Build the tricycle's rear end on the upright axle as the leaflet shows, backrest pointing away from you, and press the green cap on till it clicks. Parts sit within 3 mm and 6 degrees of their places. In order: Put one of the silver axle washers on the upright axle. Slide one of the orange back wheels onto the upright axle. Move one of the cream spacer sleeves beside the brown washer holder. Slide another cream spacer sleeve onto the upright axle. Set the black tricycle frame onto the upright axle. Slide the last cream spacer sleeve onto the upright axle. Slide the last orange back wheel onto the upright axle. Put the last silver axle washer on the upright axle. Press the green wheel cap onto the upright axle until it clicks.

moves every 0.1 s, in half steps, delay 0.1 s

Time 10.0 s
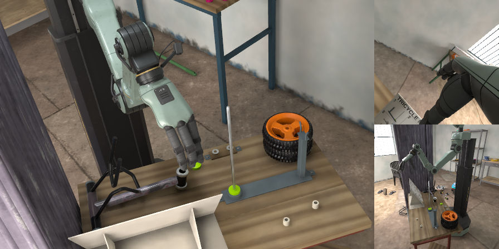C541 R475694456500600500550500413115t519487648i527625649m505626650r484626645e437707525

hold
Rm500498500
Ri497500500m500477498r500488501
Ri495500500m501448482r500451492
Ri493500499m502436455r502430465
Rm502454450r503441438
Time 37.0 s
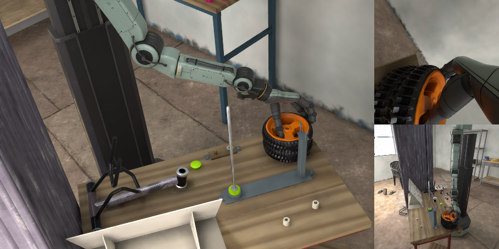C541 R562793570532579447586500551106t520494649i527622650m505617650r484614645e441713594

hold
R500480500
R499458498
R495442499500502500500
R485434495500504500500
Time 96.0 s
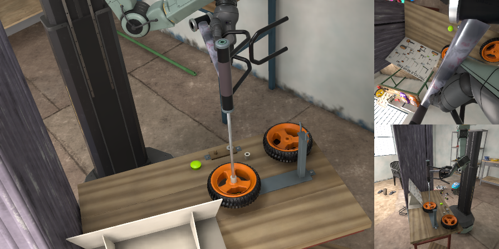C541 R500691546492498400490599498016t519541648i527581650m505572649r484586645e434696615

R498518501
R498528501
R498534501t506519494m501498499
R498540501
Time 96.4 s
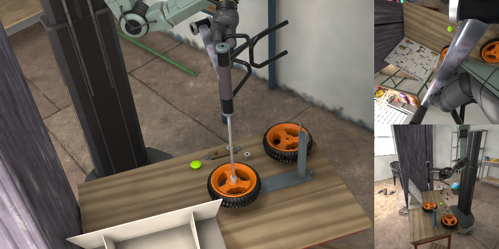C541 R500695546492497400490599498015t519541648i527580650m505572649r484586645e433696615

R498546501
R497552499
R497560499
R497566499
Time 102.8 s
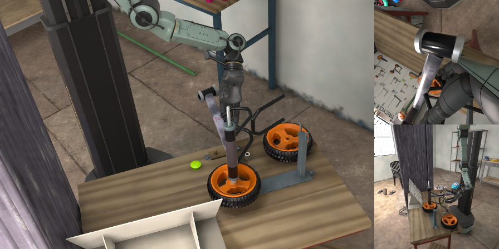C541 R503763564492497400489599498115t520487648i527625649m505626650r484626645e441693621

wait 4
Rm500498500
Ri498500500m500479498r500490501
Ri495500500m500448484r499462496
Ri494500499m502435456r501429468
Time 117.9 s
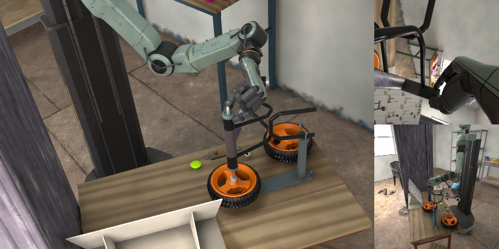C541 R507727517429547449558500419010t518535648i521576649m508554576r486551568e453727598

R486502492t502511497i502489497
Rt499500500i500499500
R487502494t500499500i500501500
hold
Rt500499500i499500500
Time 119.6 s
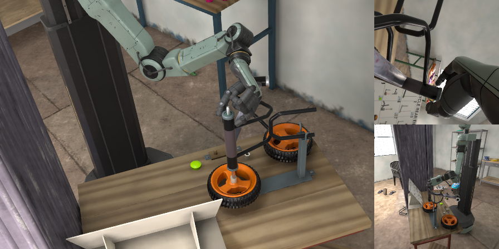C541 R505728516441547434574500433031t519521649i519591650m508552590r486549579e445733600

R489508502500446500500
R491508501500446500500
R491506501500448500500
R490506499500452500500
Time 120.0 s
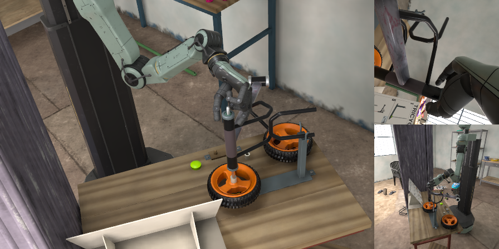C541 R504730516473547416595501469031t519521649i519591650m508552590r486549579e427742604

R490506499502458499500
R493504500501468497500
hold
R502502499500496500500
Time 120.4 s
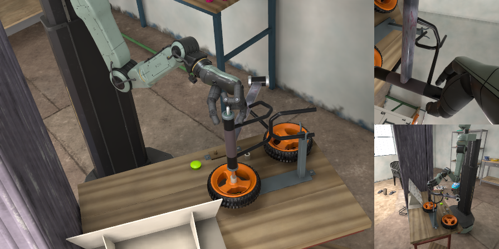C541 R504730516497547412600500496031t519521649i519591650m508552590r486549579e416746606

R502500499
hold
Rt500503500i500496500
R499498498500502500500t500505500i500494500
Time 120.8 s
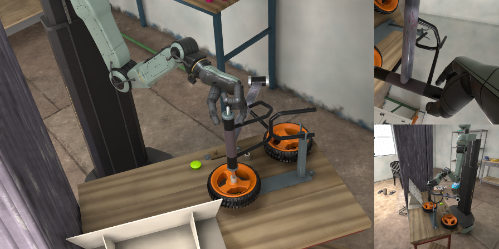C541 R504730516498547412600500497031t519521649i519591650m508552590r486549579e415746605

Rt500505500i500494500
R500498500t500505500i501494500
Rt500505500i501494500
Rt500505500i501494500
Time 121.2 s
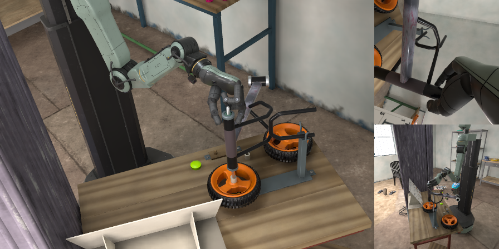C541 R504730515497547412600500496021t520527649i520584650m508552590r486549579e416746605

Rt500505500i500494500
Rt500505500i500499500
R500498500t500504499i500495499
R500488500t501513497i502485496m500500497r500500498
R500476500500498500500t502523493i504475492m500499496r500500496
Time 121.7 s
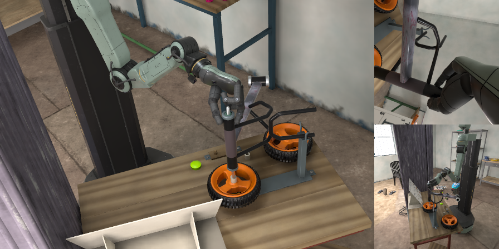C541 R504730515497547412600500496016t520531649i520581651m508552590r486549579e416746605

R500466500t502526491i505473490
R500454500t499527491i504472490m500500496r500500497
R499446503499498498500i504472490m500500496r500500497
R499446505499496498500t495527491m500500496r500500497
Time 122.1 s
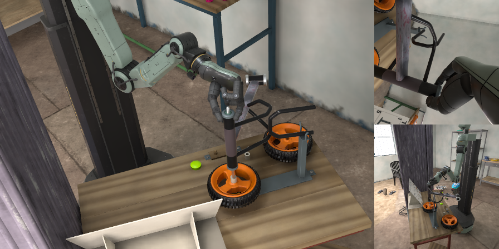C541 R504725515497547412600501497012t525533649i521578650m508552585r486549575e419745603

R499456505m500500496r500501497
R499466505m500500496r500501497
hold
Rm500501497r500501497
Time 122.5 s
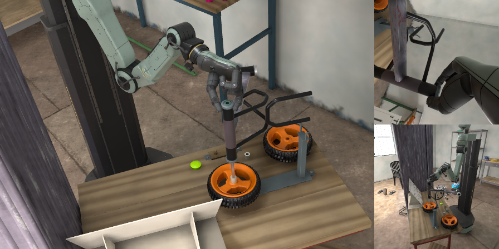C541 R504717515499547412600500499012t523533649i522578650m508552580r486550571e422743600

hold
hold
R498486501m500501499r500501498
R499478503
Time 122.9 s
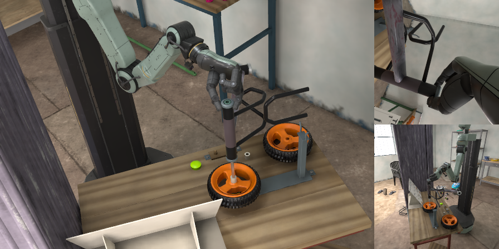C541 R504716515499547412600500499013t522533649i522577650m508553577r486550569e422743600

R499476503500506500500
R501482502500512500500
R501486502500518500500
R501492502498520501500
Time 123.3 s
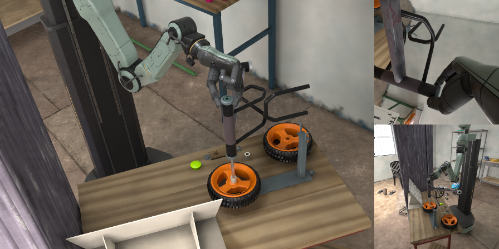C541 R504713515495547412600500495013t522533649i522577650m508554576r486551567e426742599

R501496502498524501500
R503498501500526500500
R503498501500528500500
R503496501500530500500
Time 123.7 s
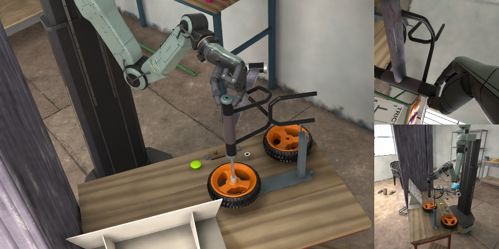C541 R504712515480547414597500477013t521533649i522577650m508554576r486551567e431740600

R503496501501532502500
R503496501501532502500
R504496500498530501500t498526491
R503496501498530501500
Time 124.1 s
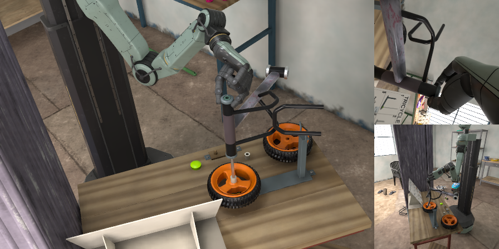C541 R504712515460548422589500454013t521533649i522577650m508554576r486551567e440736599

R503496501500530500500
R503496498500530500500
R502496499500530500500
R502496499501530502500
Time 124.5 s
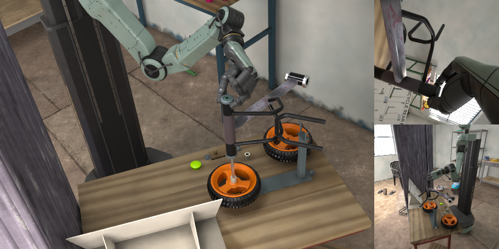C541 R504712515442547433576500435013t521533649i522577650m508554576r486551567e448730598

R502496499501528502500
R502498499500526500500
R502502499500522500500
R500508500500518500500
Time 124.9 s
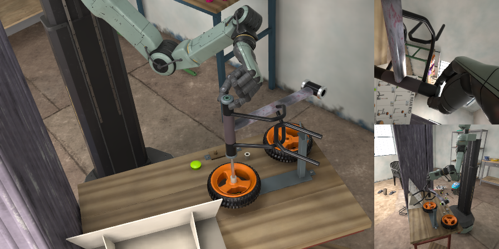C541 R505712515429547448559500419013t521533649i522577650m508554576r486551567e456724596

R500512500500516500500
R500514500501514502500
R500512500503510501500
R498510501502508499500
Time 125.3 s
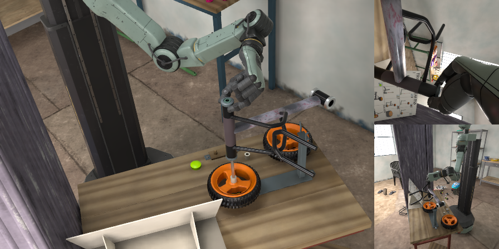C541 R505715515422547457548500412013t521533648i521577650m508554576r486551567e460720594

R499506503
R499500503
R499496503
hold
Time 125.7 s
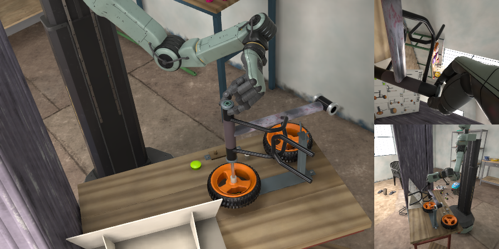C541 R505717515421547461545500411013t521533648i521577650m508554576r486551567e461719594

R499498503
R499510503500502500500
R499524503
R501532502501504502500
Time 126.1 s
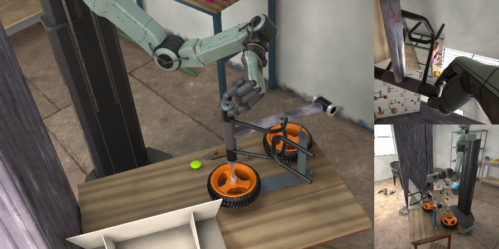C541 R505719515421547461544499410013t521533648i521577650m508554576r486551567e461719594

R501536502501504502500
R499540503
R499540503
R499538503
